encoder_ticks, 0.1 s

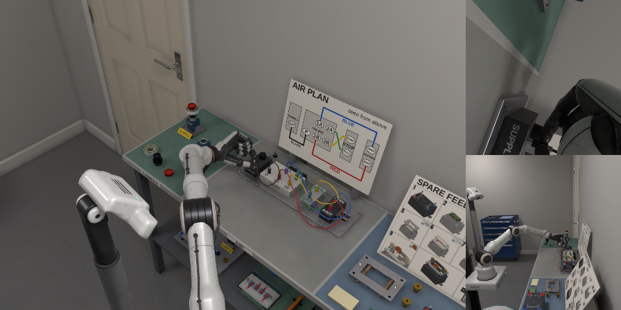R joints -50 57 57 -102 68 12, 768 447 68, 58 -72 -37, 78 63 -1, 0, tips 25 52 154, 26 78 157, 9 64 89, -15 62 79, -31 59 72. Torso joints 430. Base. Camera -298 -419 1307, 55 51 -66, 67 -74 -1
1483,2695,2692,884,2821,2184,0,25,52,154,26,78,157,9,64,89,-15,62,79,-31,59,72,430,0,0,2048

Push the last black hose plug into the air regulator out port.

1483,2697,2691,883,2821,2185,0,27,57,152,27,73,155,9,64,88,-15,62,78,-31,59,72,430,0,0,2048
